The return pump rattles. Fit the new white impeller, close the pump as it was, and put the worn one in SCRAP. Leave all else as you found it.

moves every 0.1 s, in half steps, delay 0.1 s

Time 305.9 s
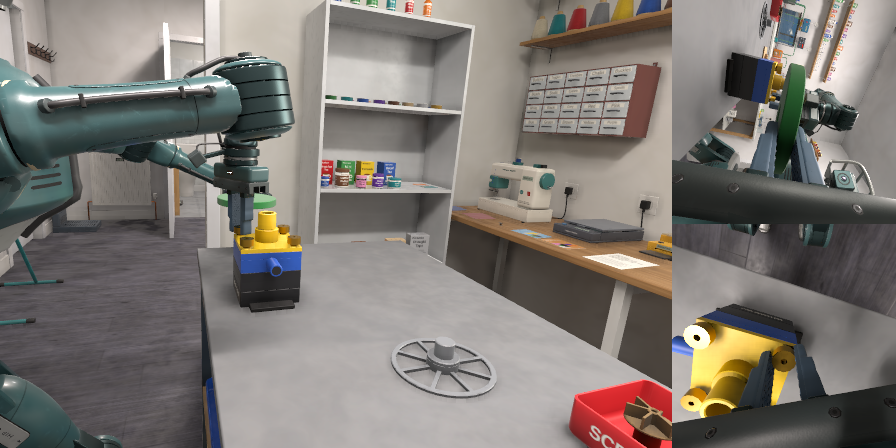C512 R457550447501600500422501562023e478492375 L447543507536500407500400500016e375514513

hold
R500500500500528500500
R500500500500574500500
R500500500500608500500
R500500500500620500500
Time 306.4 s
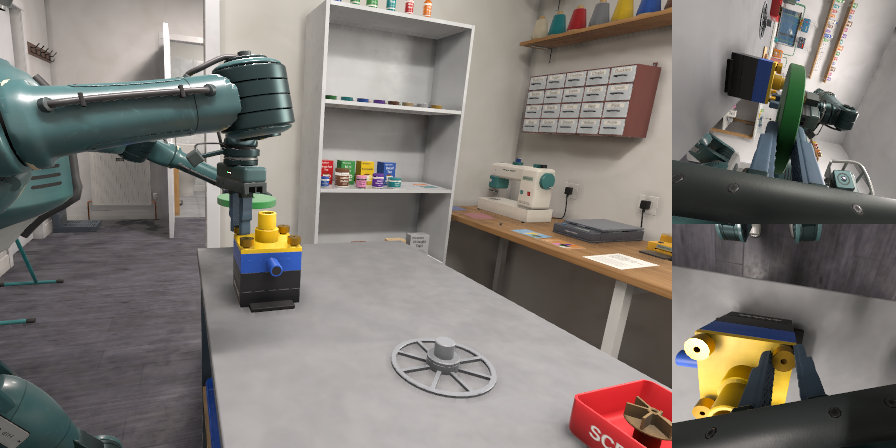C512 R457550447500600500448500586023e478491375 L447543507536500407500400500016e375514513

R500500500501622498500e496480499
R500500500501620498500
R500500500501620498500
R500500500501622498500
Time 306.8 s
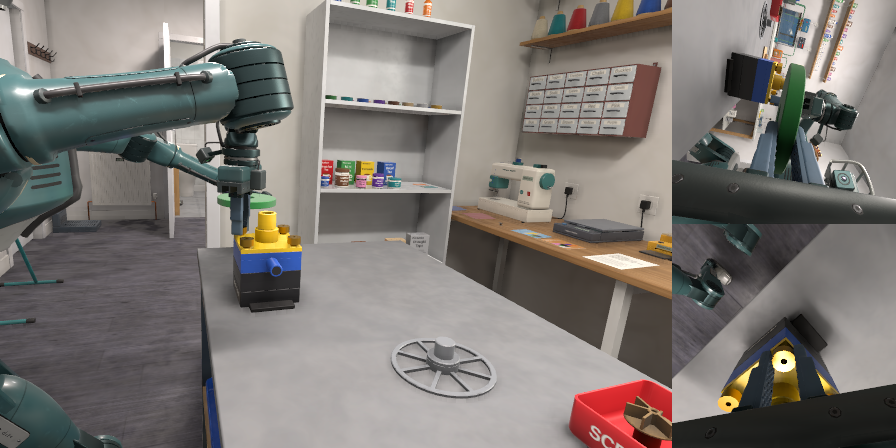C512 R457550447500600500534500594023e477487375 L447543507536500407500400500016e375514513

R500500500498622499500e492478501
R500500500498622499500
R500500500500622497500
R500500500500620497500
